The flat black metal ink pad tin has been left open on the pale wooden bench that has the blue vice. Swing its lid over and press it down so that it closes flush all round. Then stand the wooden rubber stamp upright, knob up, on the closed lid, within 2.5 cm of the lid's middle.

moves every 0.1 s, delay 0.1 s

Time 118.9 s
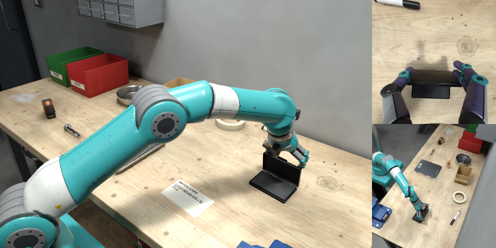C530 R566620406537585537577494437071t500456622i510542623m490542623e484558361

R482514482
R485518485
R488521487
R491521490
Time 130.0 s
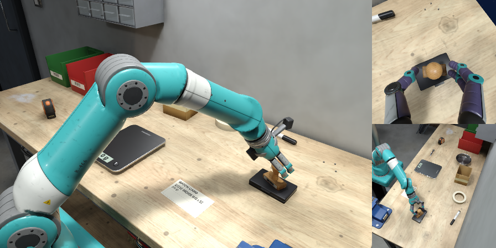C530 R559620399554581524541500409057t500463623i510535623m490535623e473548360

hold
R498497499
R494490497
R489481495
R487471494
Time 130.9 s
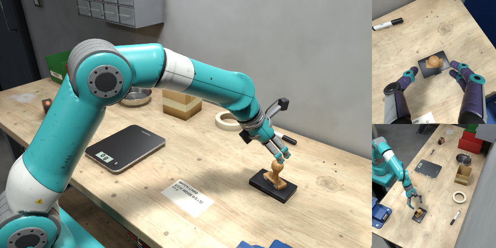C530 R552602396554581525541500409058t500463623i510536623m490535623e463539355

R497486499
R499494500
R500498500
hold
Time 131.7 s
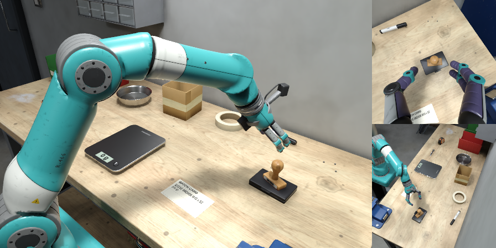C530 R551596395554581524541500409058t500463623i510536623m490535623e462539355

hold
hold
hold
hold
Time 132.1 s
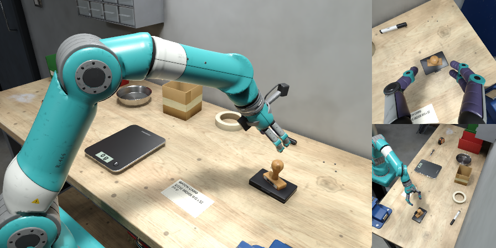C530 R551596395554581524541500409058t500463623i510536623m490535623e462539355

done
